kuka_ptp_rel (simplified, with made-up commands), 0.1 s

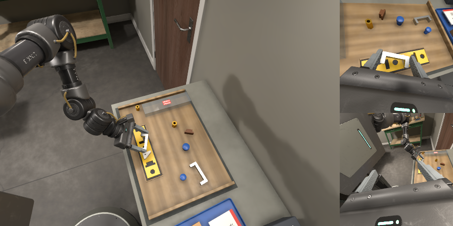R joints 70 33 -46 116 -65 42 -108, 373 -42 466, -51 79 -34, 85 52 -5, 110. L joints 43 77 -119 125 40 -33 -120, 362 402 81, 71 -14 -69, -19 -98 0, 74. Torso joints 913. Camera 395 80 799, 11 52 -85, 99 -15 4

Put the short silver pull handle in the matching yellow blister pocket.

L: PTP_REL {A1 -1.59, A2 -0.77, A3 0.30, A4 -0.30, A5 3.41, A6 -2.43, A7 0.75}
L: GRIP(63.8)
